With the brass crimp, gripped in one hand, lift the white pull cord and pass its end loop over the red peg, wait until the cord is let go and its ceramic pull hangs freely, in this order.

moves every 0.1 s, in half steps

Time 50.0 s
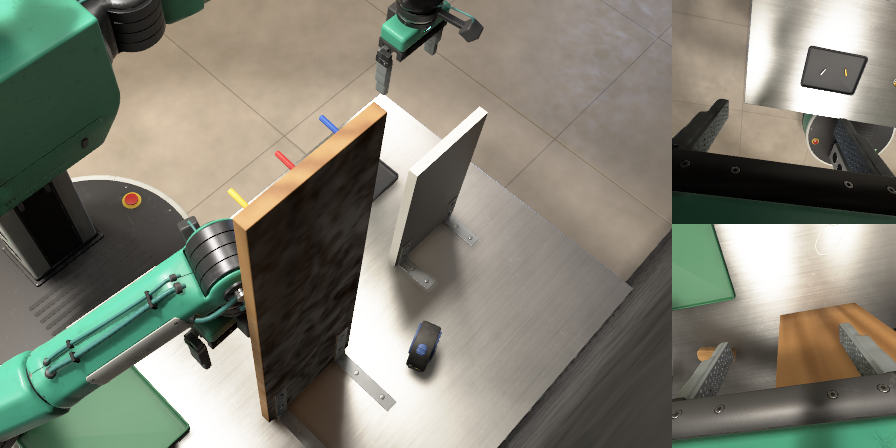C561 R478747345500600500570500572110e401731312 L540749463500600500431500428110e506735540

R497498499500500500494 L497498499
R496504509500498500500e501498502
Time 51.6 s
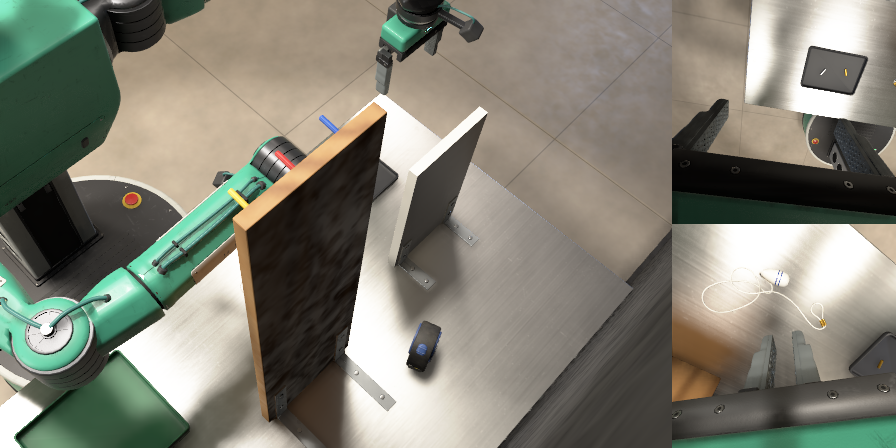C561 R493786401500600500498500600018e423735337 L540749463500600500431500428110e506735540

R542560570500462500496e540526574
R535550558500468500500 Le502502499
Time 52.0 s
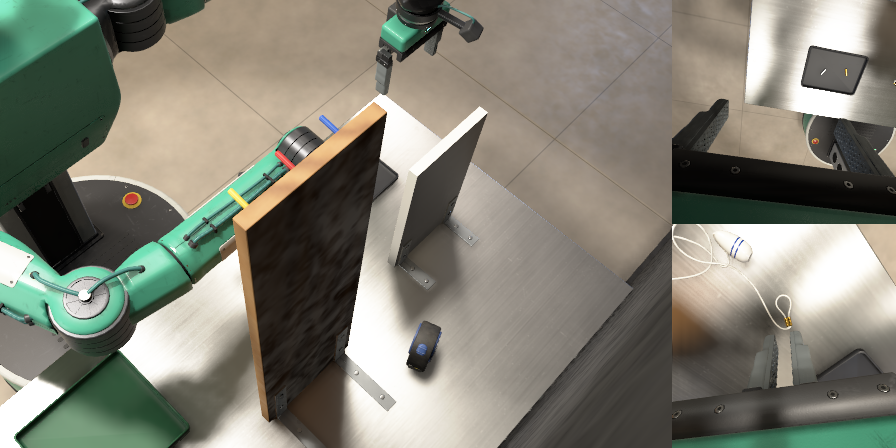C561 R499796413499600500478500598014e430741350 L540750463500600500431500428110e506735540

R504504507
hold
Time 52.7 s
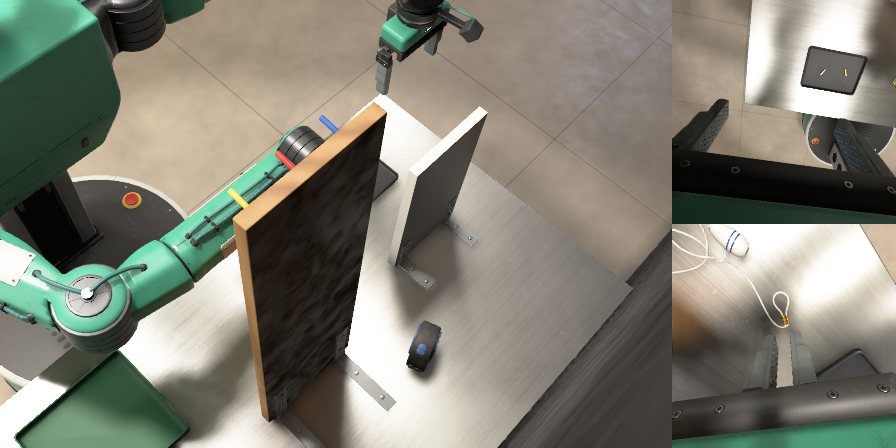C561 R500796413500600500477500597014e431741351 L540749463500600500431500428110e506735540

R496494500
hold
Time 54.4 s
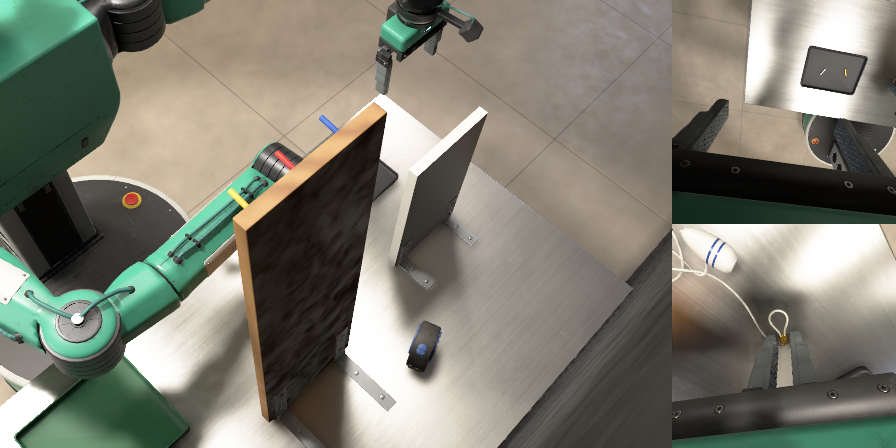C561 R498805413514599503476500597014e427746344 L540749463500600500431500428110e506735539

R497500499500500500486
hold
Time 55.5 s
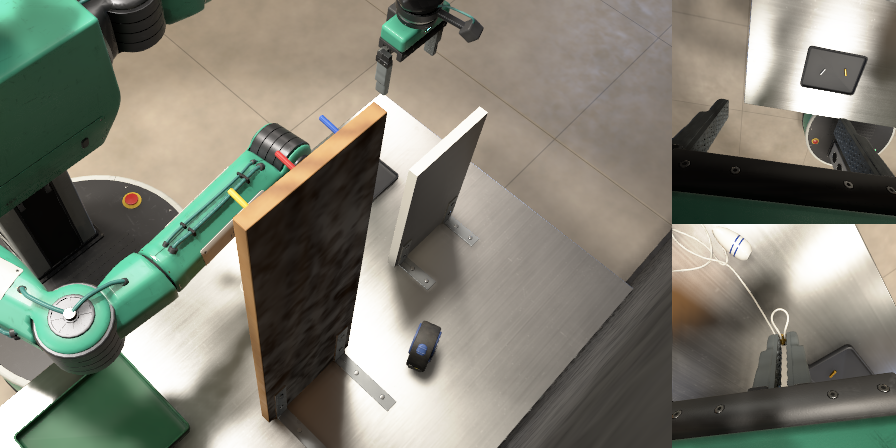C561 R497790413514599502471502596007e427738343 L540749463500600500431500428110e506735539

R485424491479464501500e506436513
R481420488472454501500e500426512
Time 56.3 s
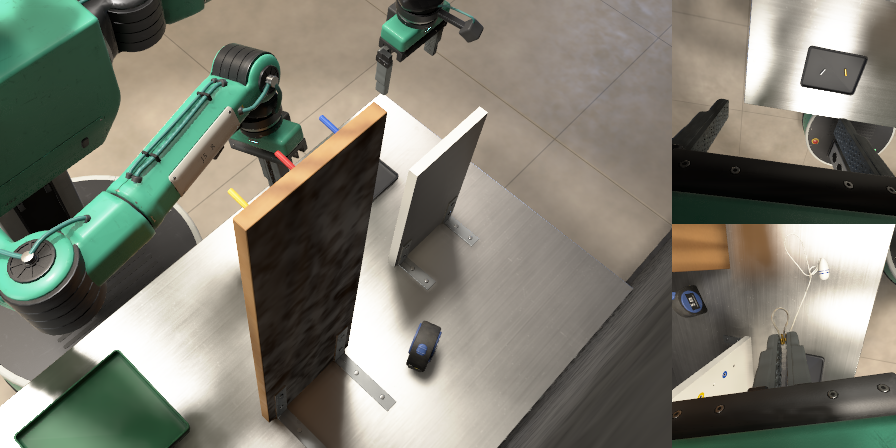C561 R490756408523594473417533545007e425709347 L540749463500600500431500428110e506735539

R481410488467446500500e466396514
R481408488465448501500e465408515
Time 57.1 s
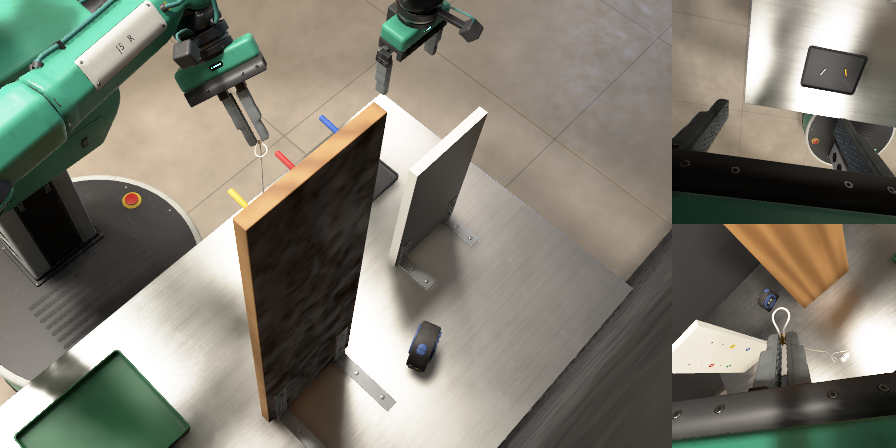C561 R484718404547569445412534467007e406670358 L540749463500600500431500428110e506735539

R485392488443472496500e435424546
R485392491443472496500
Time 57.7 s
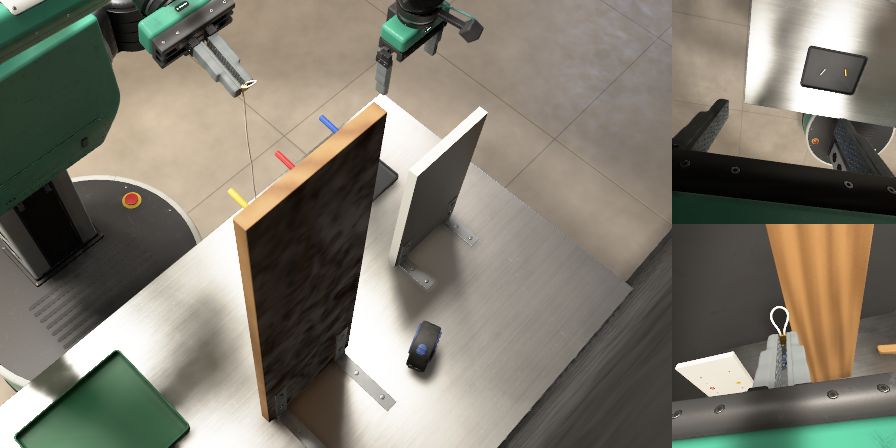C561 R480684401568528432429503430007e388653365 L540749463500600500431500428110e506735539

R494434499e484492494
R497444495496498498500
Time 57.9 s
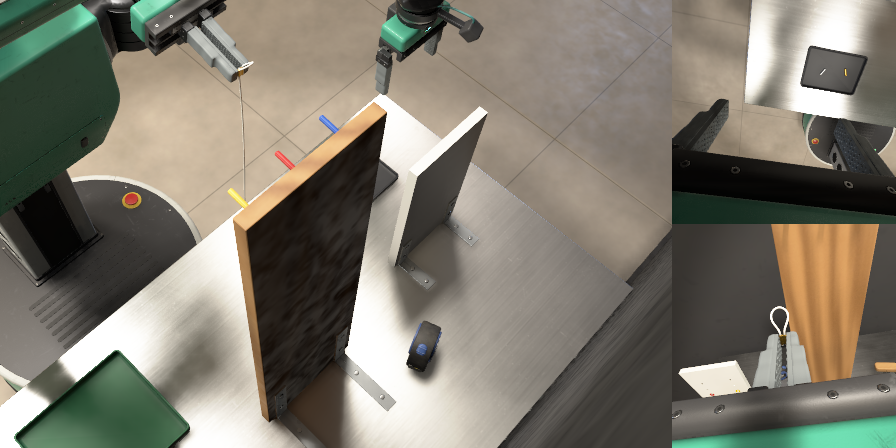C561 R480677401570523432430500428007e385652365 L540749463500600500431500428110e506735539

R499456484498500497500
R498466475495500496500
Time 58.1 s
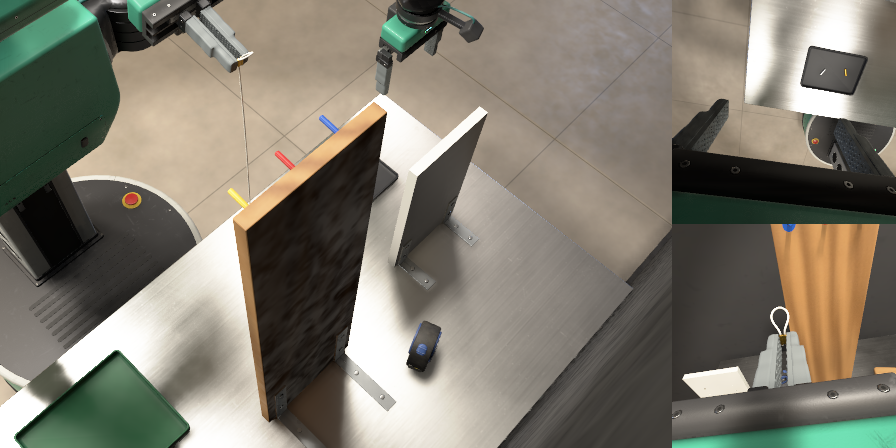C561 R480673399570522432430500428007e384651364 L540749463500600500431500428110e506735539

R496474467494500494500
R496482464493498493500
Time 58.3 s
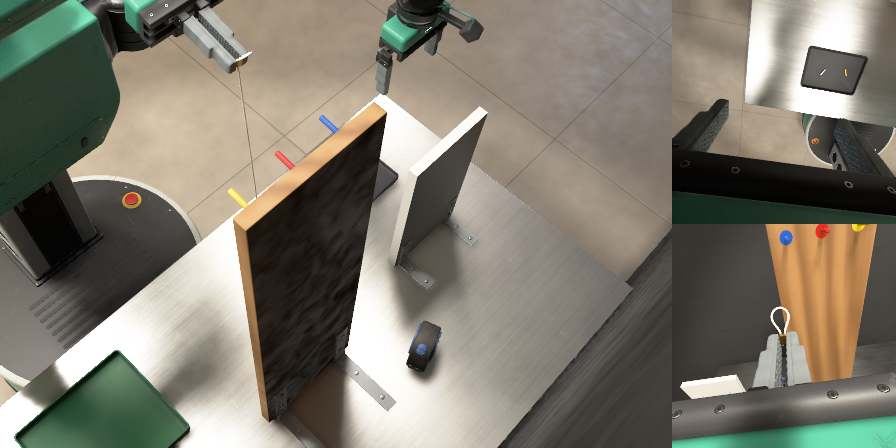C561 R480670396570520432430500428007e382651362 L540749463500600500431500428110e506735539

R497484462492500491500
R497486462493500493500
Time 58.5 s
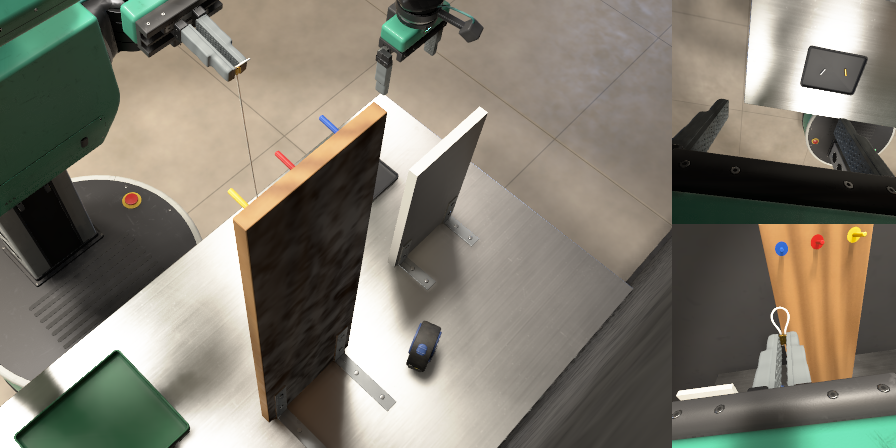C561 R480668392571516431431500428007e381651360 L540749463500600500431500428110e506735539

R498484463493500493500
R497484462495500492500
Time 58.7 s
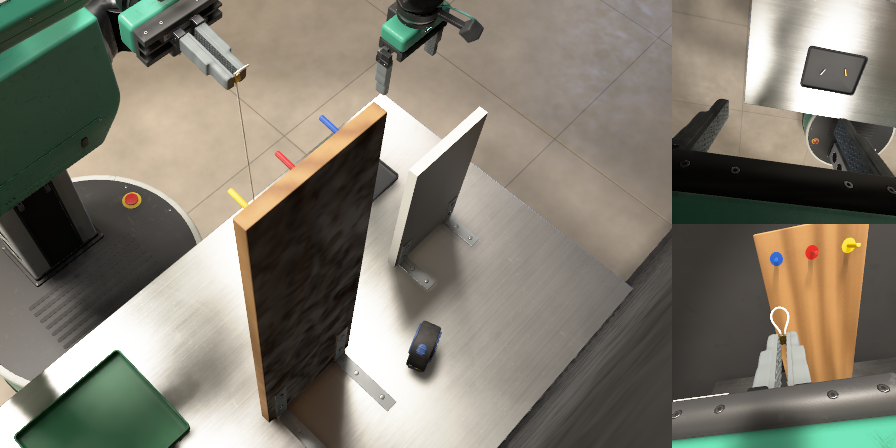C561 R480667389571513431431500428007e379651357 L540749463500600500431500428110e506735539

R497486462495500492500
R497484462494500494500
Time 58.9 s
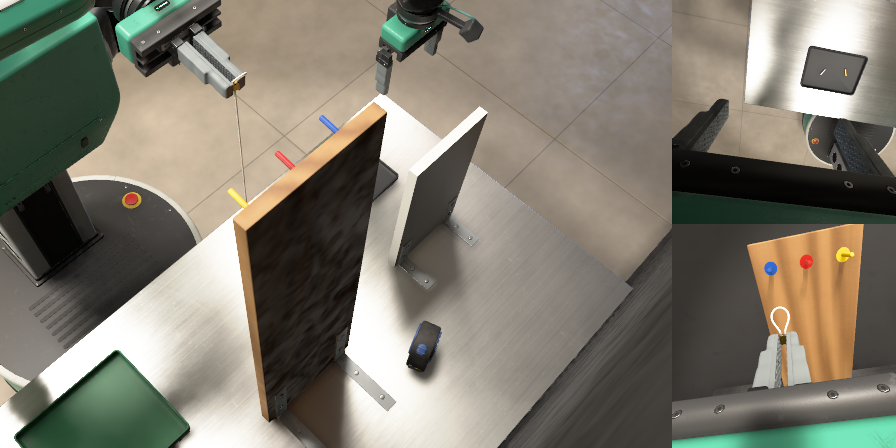C561 R481665384572509431431500428007e377651355 L540749463500600500431500428110e506735539

R498484463493500493500
R496484464493500493500
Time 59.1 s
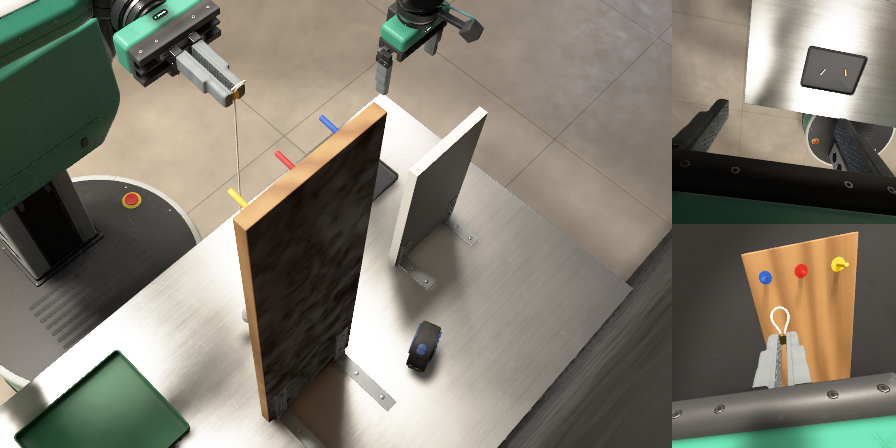C561 R481664380572505431431500428007e376652352 L540749463500600500431500428110e506735539

R497486466494500494500
R498488471494500494500
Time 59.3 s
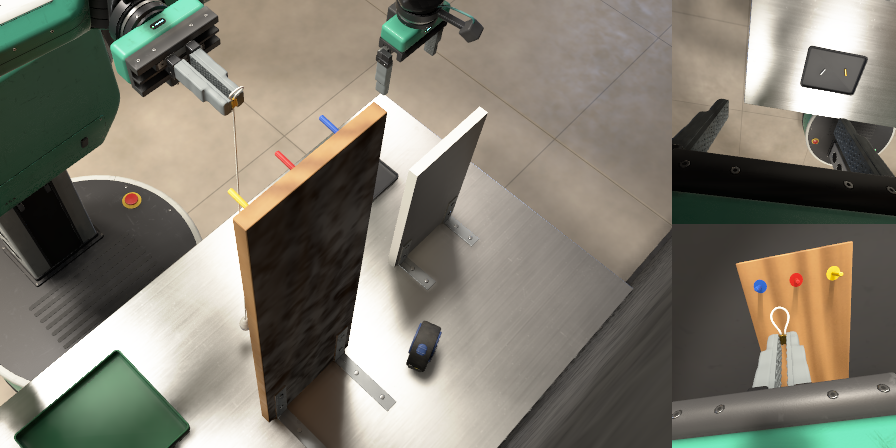C561 R481663376572502431431500428007e374652350 L540749463500600500431500428110e506735539

R496492483
hold
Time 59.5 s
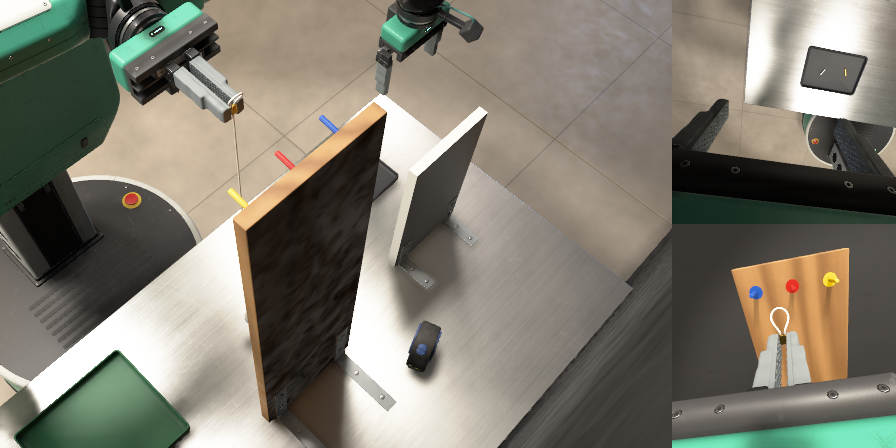C561 R481662374572500431431500428007e374652349 L540749463500600500431500428110e506735540

hold
hold
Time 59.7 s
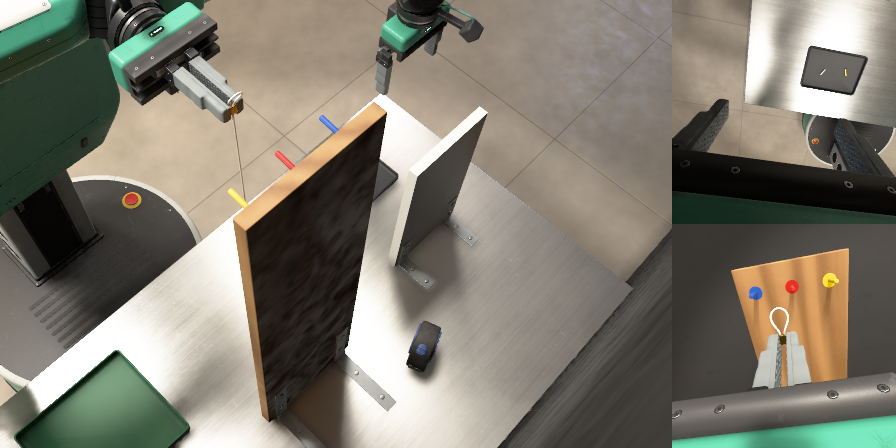C561 R481662374572500431431500428007e374652349 L540749463500600500431500428110e506735540

hold
hold
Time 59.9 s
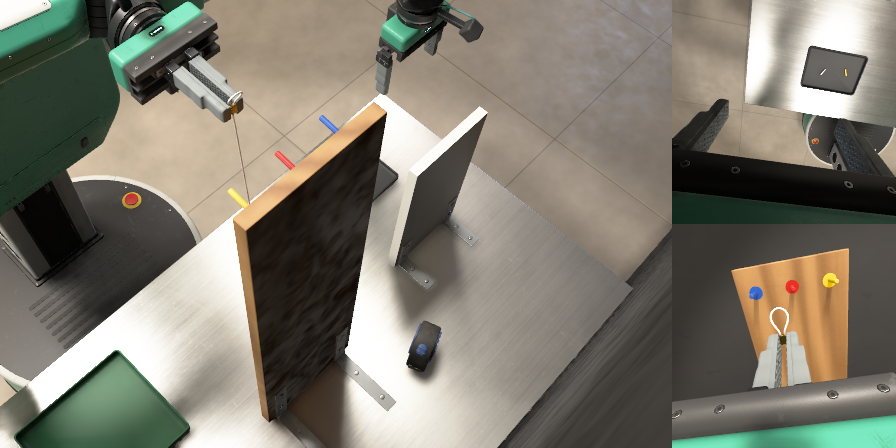C561 R481662374572500431431500428007e374652349 L540749463500600500431500428110e506735540

hold
hold
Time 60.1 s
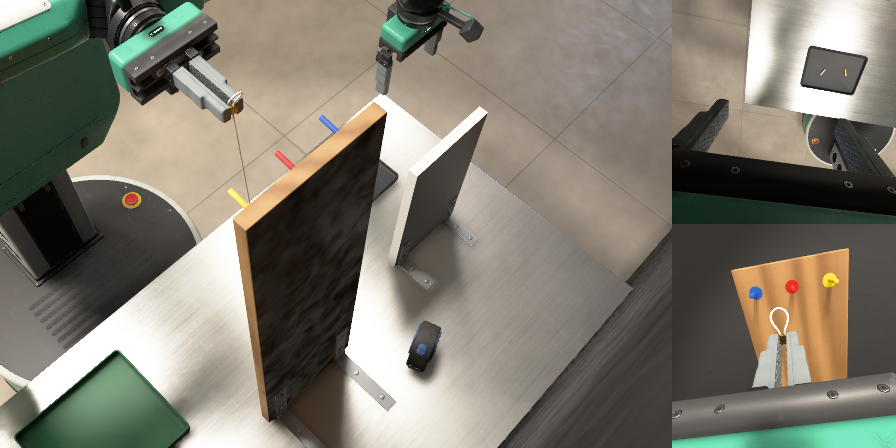C561 R481662374572500431431500428007e374652349 L540749463500600500431500428110e506735540

hold
hold
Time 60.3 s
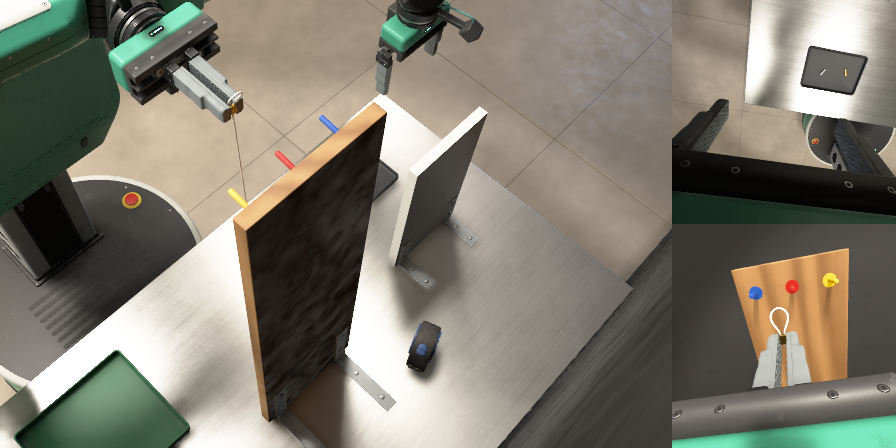C561 R481662374572500431431500428007e374652349 L540749463500600500431500428110e506735540

hold
hold
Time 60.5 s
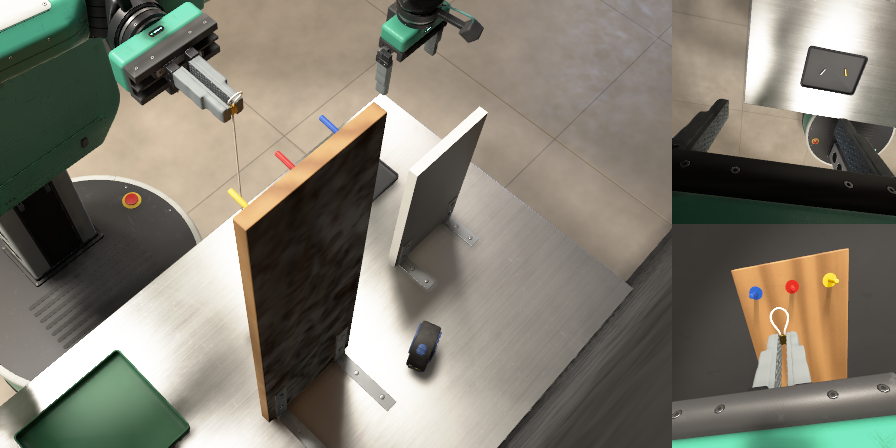C561 R481662374572500431431500428007e374652349 L540749463500600500431500428110e506735540

hold
hold
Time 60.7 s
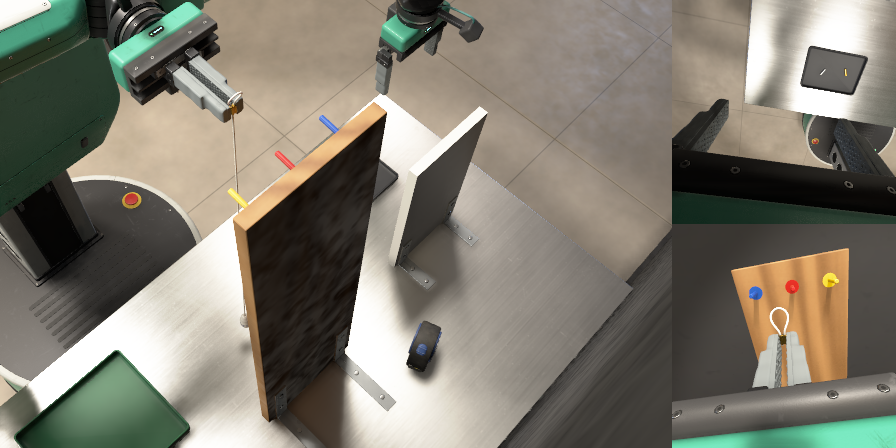C561 R481662374572500431431500428007e374652349 L540749463500600500431500428110e506735540

hold
hold
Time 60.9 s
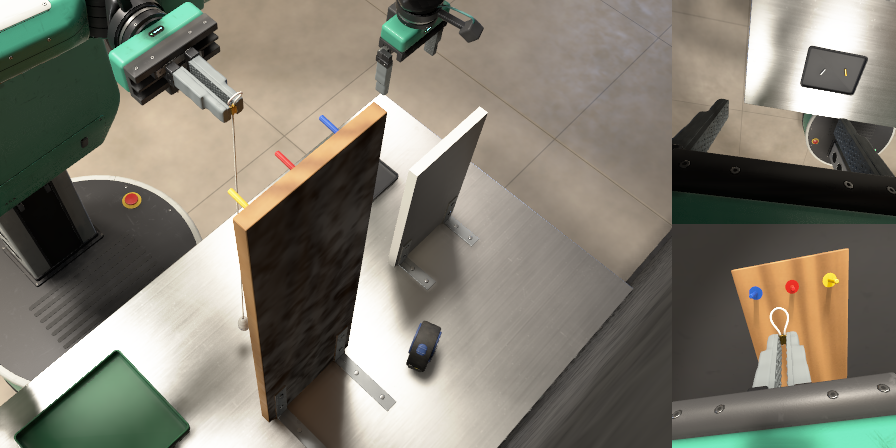C561 R481662374572500431431500428007e374652349 L540749463500600500431500428110e506735540

hold
hold
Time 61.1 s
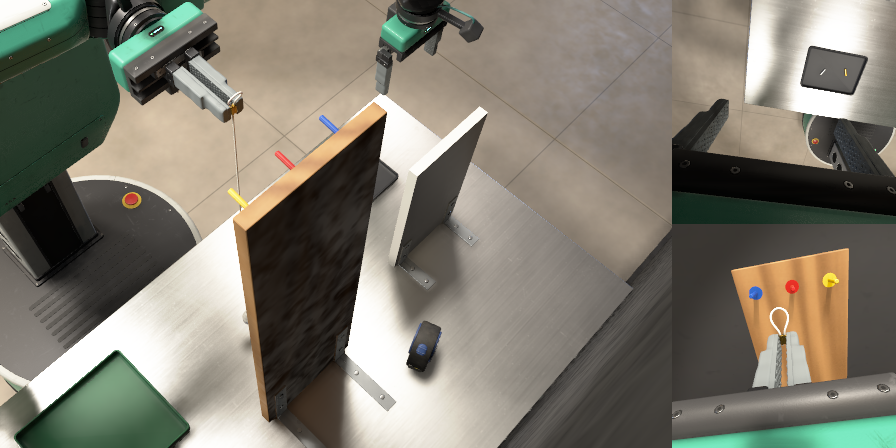C561 R481662374572500431431500428007e374652349 L540749463500600500431500428110e506735540

hold
hold
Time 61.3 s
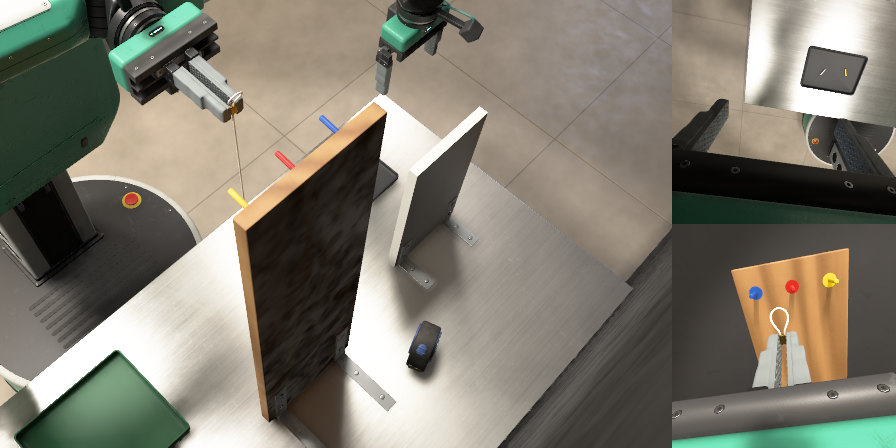C561 R481662374572500431431500428007e374652349 L540749463500600500431500428110e506735540

hold
hold
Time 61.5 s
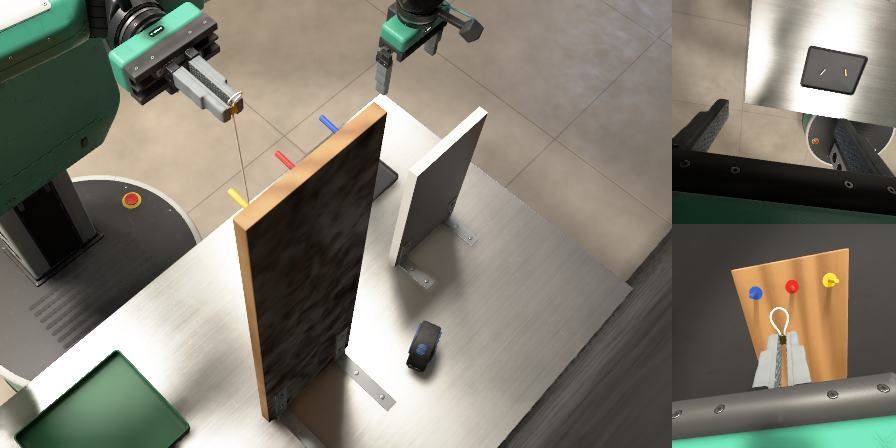C561 R481662374572500431431500428007e374652349 L540749463500600500431500428110e506735540

hold
hold
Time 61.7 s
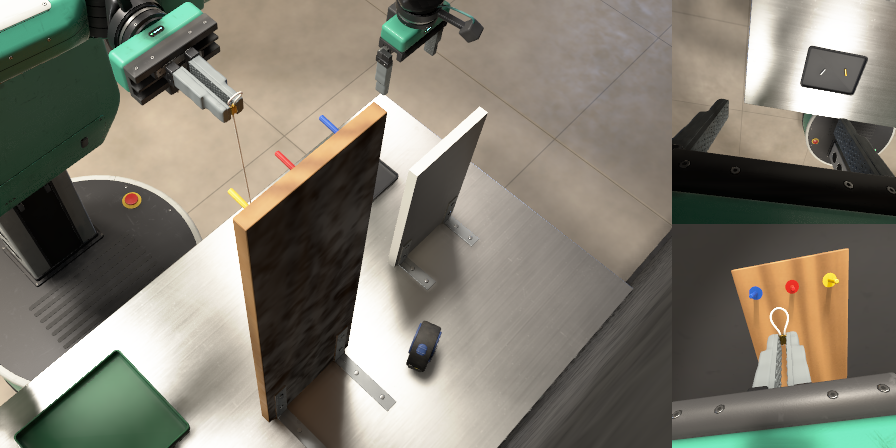C561 R481662374572500431431500428007e374652349 L540749463500600500431500428110e506735540

hold
hold
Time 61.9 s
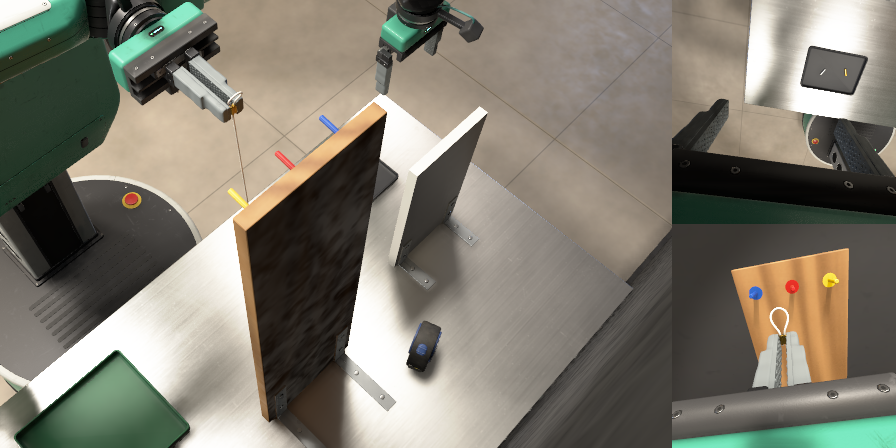C561 R481662374572500431431500428007e374652349 L540749463500600500431500428110e506735540

hold
hold
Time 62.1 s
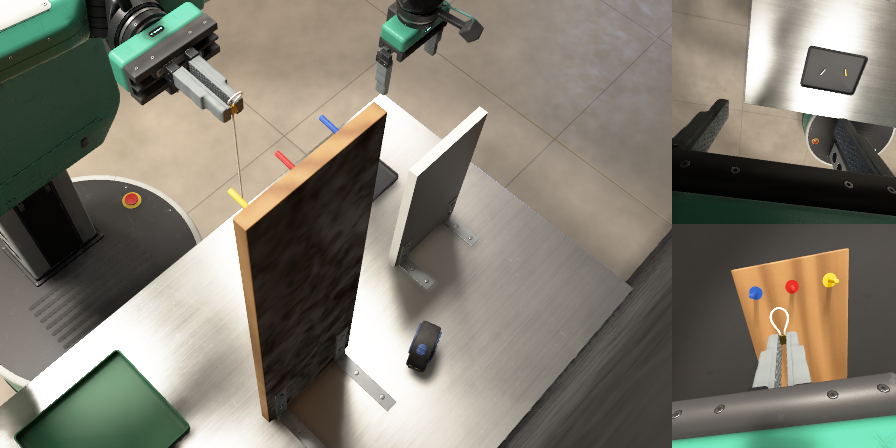C561 R481662374572500431431500428007e374652349 L540749463500600500431500428110e506735540

hold
hold
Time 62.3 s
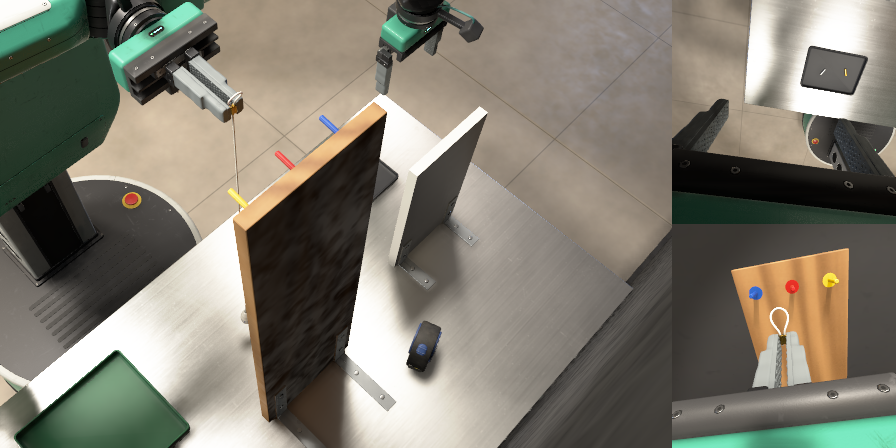C561 R481662374572500431431500428007e374652349 L540749463500600500431500428110e506735540

hold
hold
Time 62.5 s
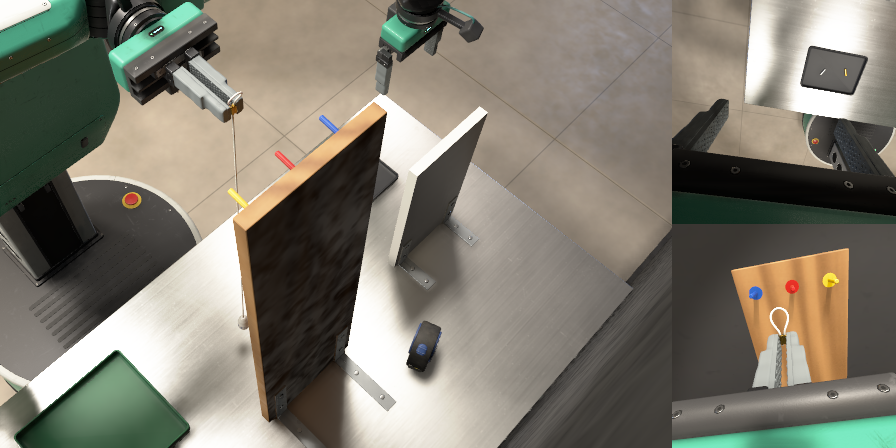C561 R481662374572500431431500428007e374652349 L540749463500600500431500428110e506735540

hold
hold
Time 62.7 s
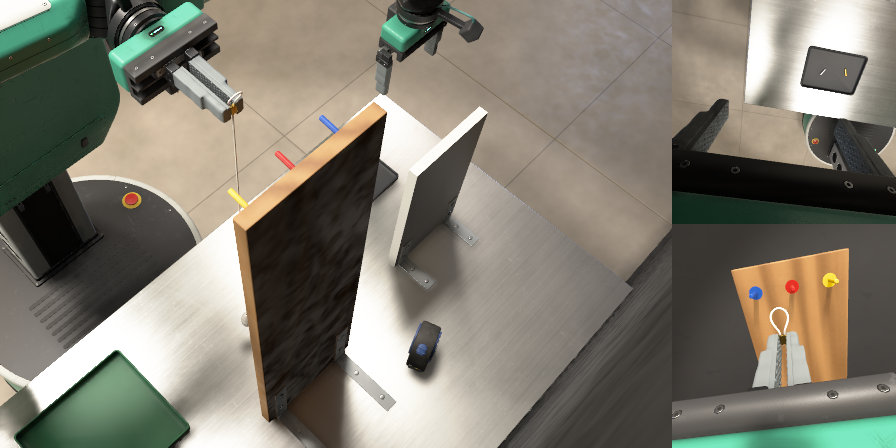C561 R481662374572500431431500428007e374652349 L540749463500600500431500428110e506735540

hold
hold
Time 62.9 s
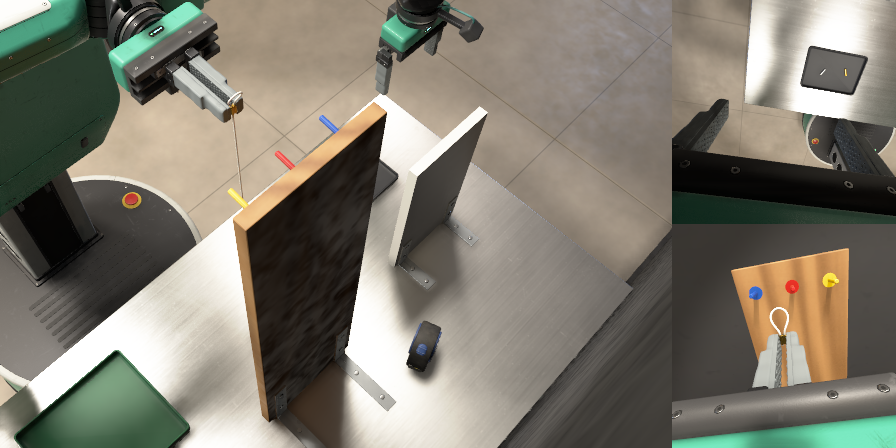C561 R481662374572500431431500428007e374652349 L540749463500600500431500428110e506735540

hold
hold
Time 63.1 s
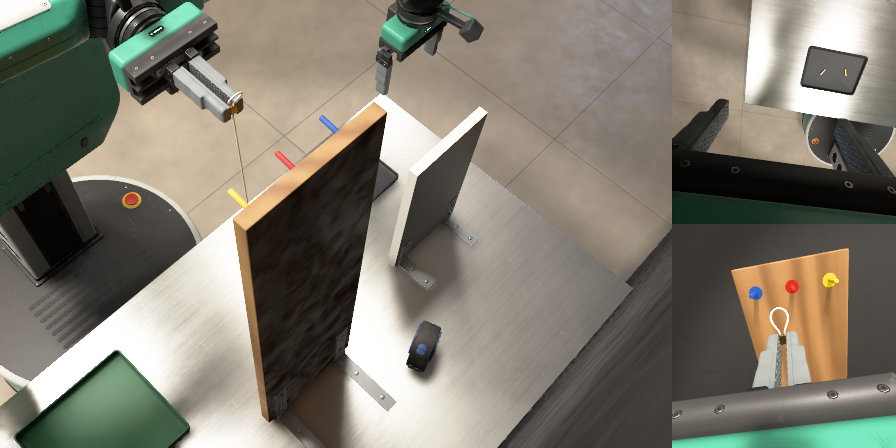C561 R481662374572500431431500428007e374652349 L540749463500600500431500428110e506735540

hold
R501498490
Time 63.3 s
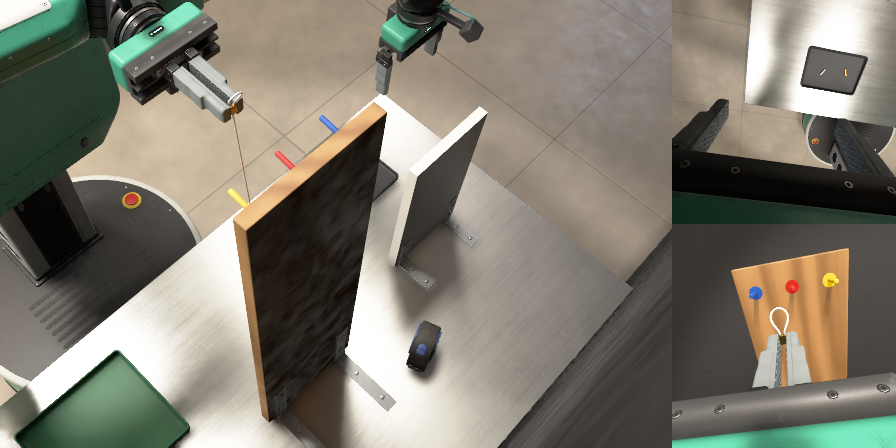C561 R481662374572500431431500428007e374652349 L540749463500600500431500428110e506735540

R505498482e501502497
R508496479
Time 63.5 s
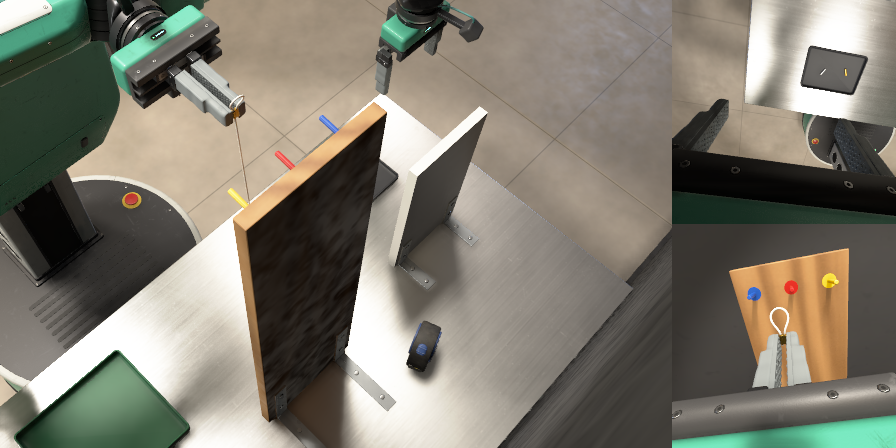C561 R482662372572500431431500428007e373652349 L540749463500600500431500428110e506735540

R509494480
R508496479
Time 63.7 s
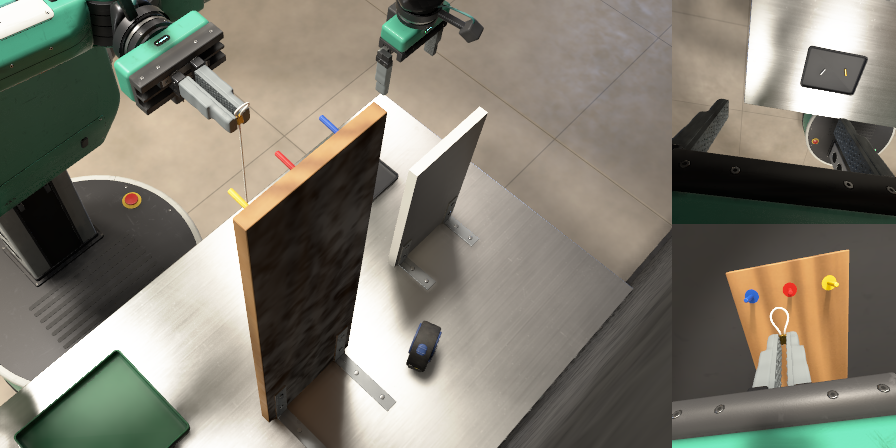C561 R483661370572500431431500428007e373653348 L540749463500600500431500428110e506735539

R508496479
R509496480
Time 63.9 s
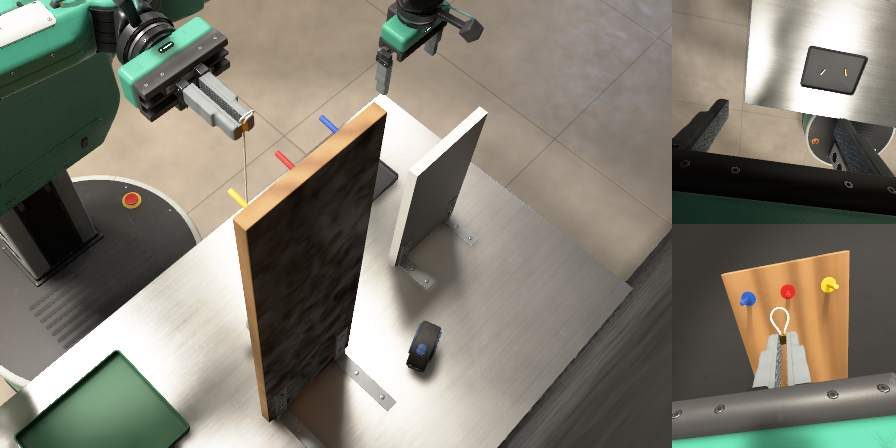C561 R484661368572500431431500428007e374653347 L540749463500600500431500428110e506735539

R509496480
R509496480
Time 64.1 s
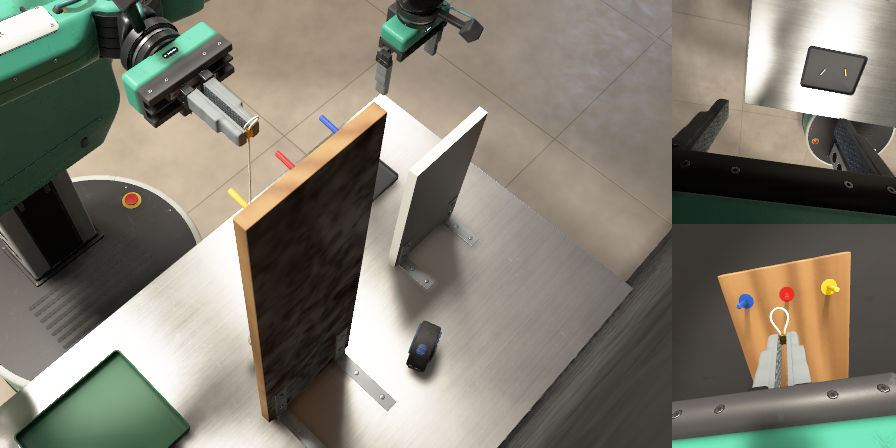C561 R485661367572500431431500428007e374654346 L540749463500600500431500428110e506735540

R508496479
R509496480
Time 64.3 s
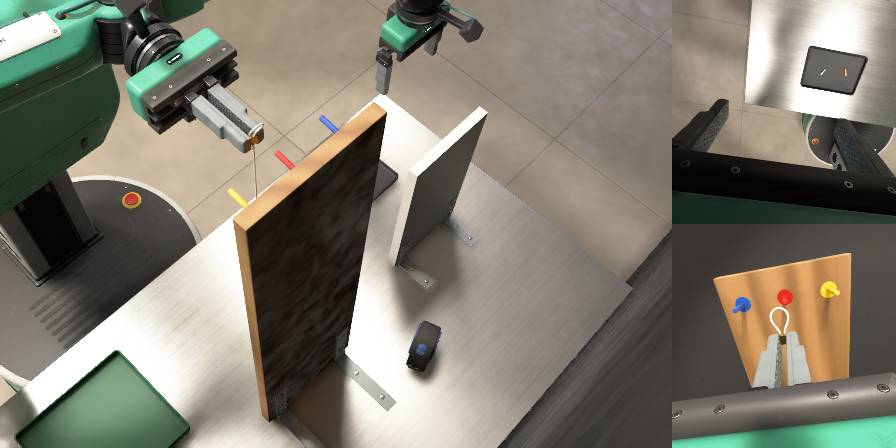C561 R487661364572500431431500428007e374655345 L540749463500600500431500428110e506735540

R509496480
R508496479
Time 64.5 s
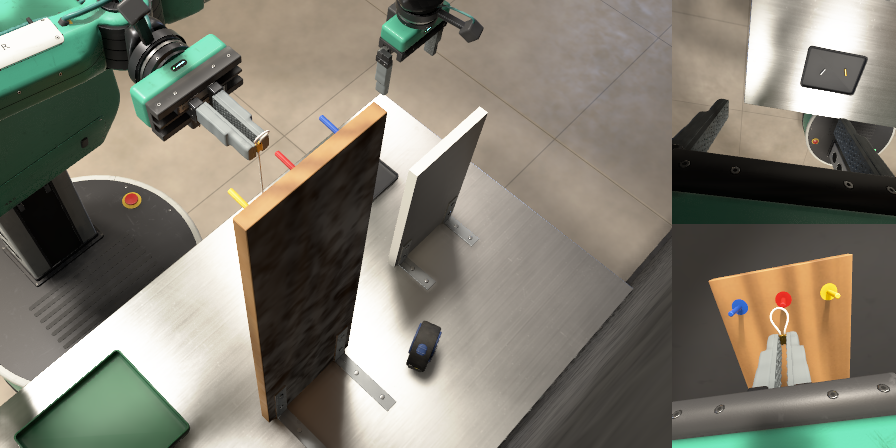C561 R488661362572500431431500428007e375655344 L540749463500600500431500428110e506735540

R508496479
hold
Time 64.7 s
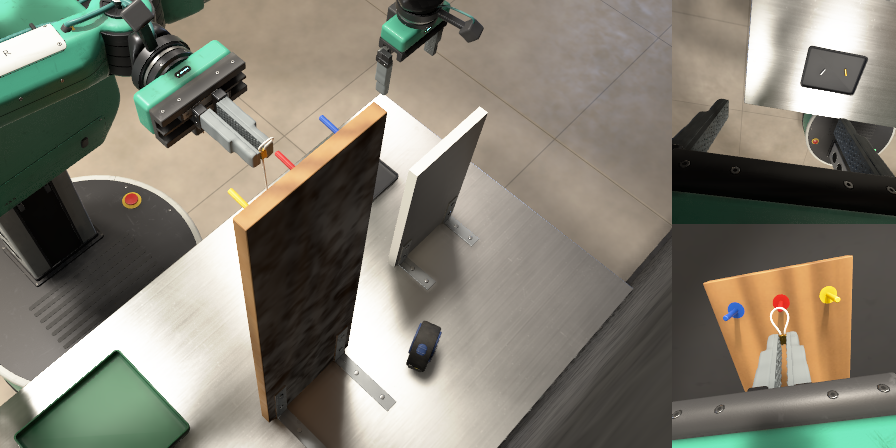C561 R490660359572500431431500428007e375656343 L540749463500600500431500428110e506735540

R500498496
hold
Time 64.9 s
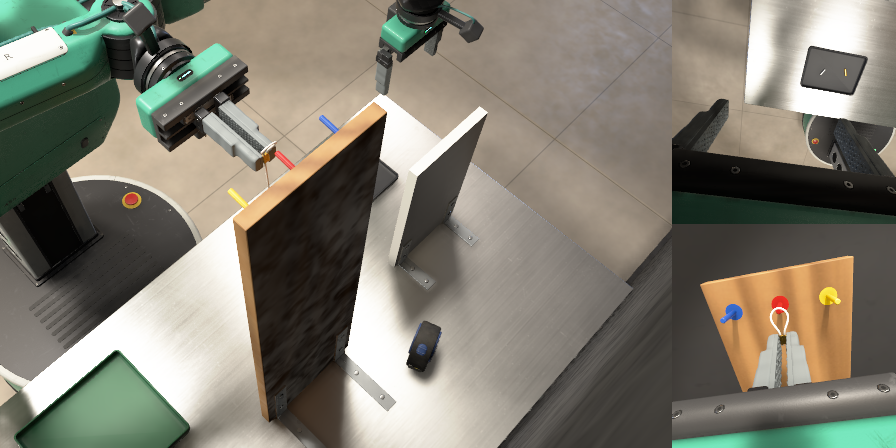C561 R490660359572500431431500428007e375656342 L540749463500600500431500428110e506735540

R496498500
hold
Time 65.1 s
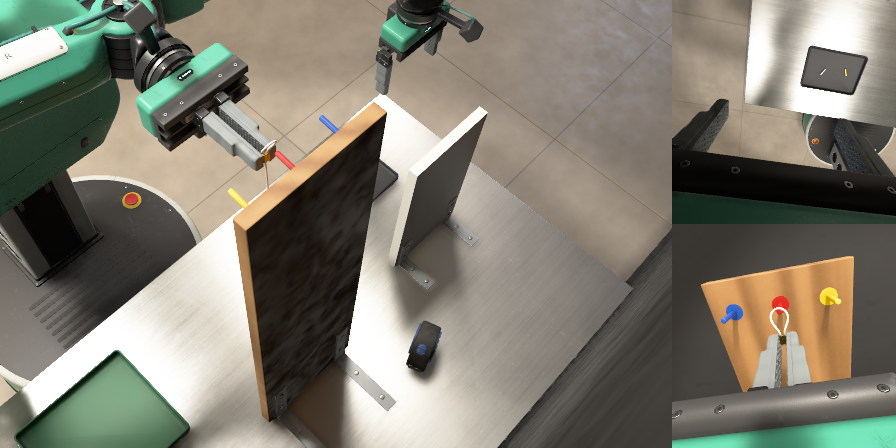C561 R490660359572500431431500428007e375656342 L540749463500600500431500428110e506735540

hold
hold
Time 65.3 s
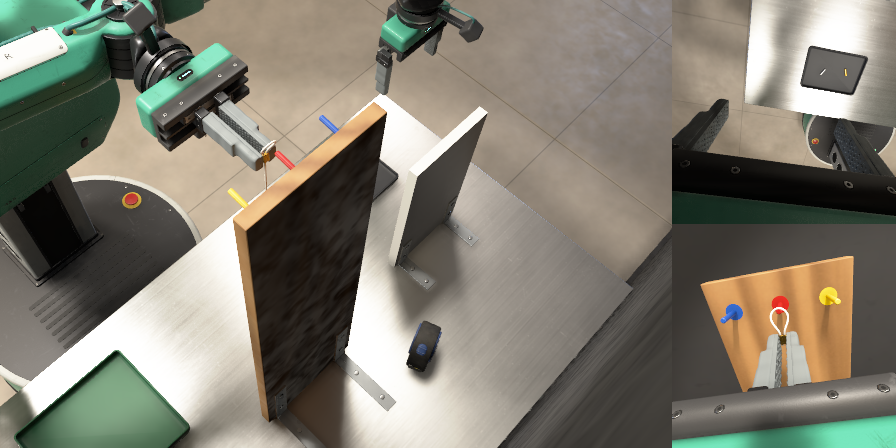C561 R490660359572500431431500428007e375656342 L540749463500600500431500428110e506735540

hold
R499498498
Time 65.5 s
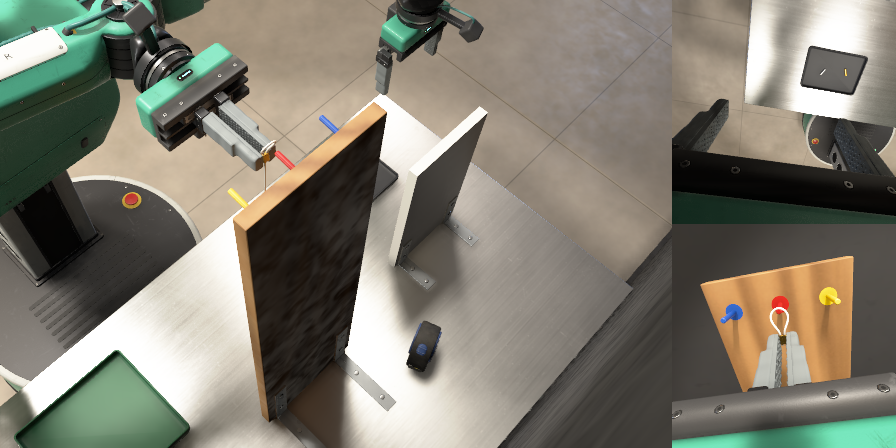C561 R490660359572500431431500428007e375656342 L540749463500600500431500428110e506735540

R503498493
R505498492
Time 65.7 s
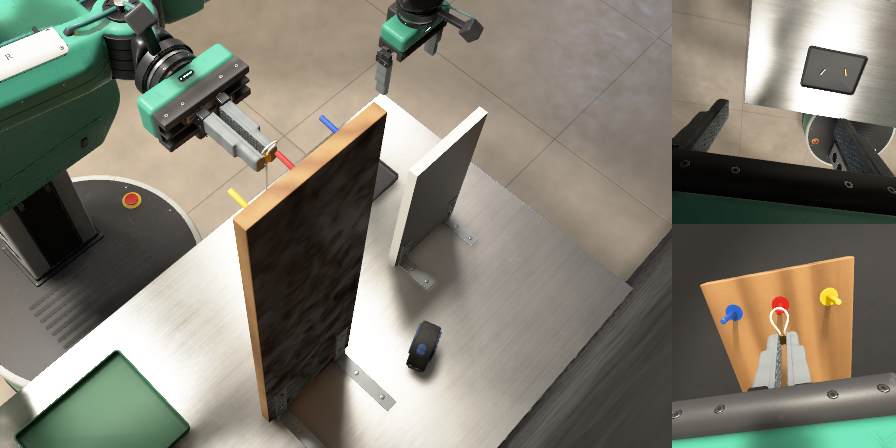C561 R491660358572500431431500428007e375657342 L540749463500600500431500428110e506735540

R505498492
R505498492
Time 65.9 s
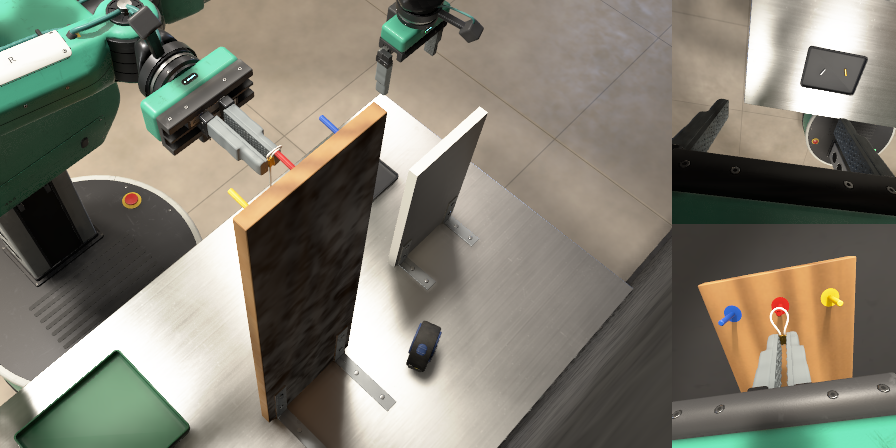C561 R492661357572500431431500428007e376657342 L540749463500600500431500428110e506735540

R505498492
R503498493
